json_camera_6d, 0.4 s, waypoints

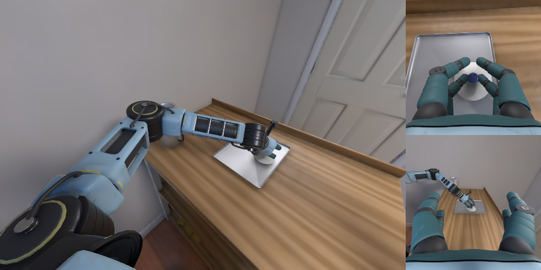R 517 22 143, -63 -42 65, 77 -47 43, 112, tips 19 -66 131, 19 66 131, -19 66 131, -19 -66 131. L 271 54 594, 57 23 79, 65 47 -60, 9, tips 19 12 131, 19 -13 131, -19 -16 133, -19 15 133. Base. Head 34 38. Camera 468, 0 -79 -62
{"right": {"position": [0.517, 0.022, 0.143], "rotation": [-0.128, -0.772, -0.622, 0.769, -0.474, 0.430], "gripper": 0.112, "thumb": [0.019, -0.066, 0.131], "index": [0.019, 0.066, 0.131], "middle": [-0.019, 0.066, 0.131], "ring": [-0.019, -0.066, 0.131]}, "left": {"position": [0.271, 0.054, 0.594], "rotation": [0.506, -0.855, -0.117, 0.650, 0.466, -0.600], "gripper": 0.009, "thumb": [0.019, 0.012, 0.131], "index": [0.019, -0.013, 0.131], "middle": [-0.019, -0.016, 0.133], "ring": [-0.019, 0.015, 0.133]}, "base": [0.000, 0.000, 0.000], "head": [0.597, 0.663]}

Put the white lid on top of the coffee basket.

{"right": {"position": [0.518, 0.022, 0.143], "rotation": [-0.130, -0.772, -0.622, 0.769, -0.475, 0.429], "gripper": 0.112, "thumb": [0.019, -0.066, 0.131], "index": [0.019, 0.066, 0.131], "middle": [-0.019, 0.066, 0.131], "ring": [-0.019, -0.066, 0.131]}, "left": {"position": [0.270, 0.041, 0.585], "rotation": [0.505, -0.855, -0.118, 0.651, 0.467, -0.598], "gripper": 0.009, "thumb": [0.019, 0.012, 0.131], "index": [0.019, -0.013, 0.131], "middle": [-0.019, 0.003, 0.126], "ring": [-0.019, -0.002, 0.126]}, "base": [0.001, 0.000, 0.000], "head": [0.596, 0.662]}
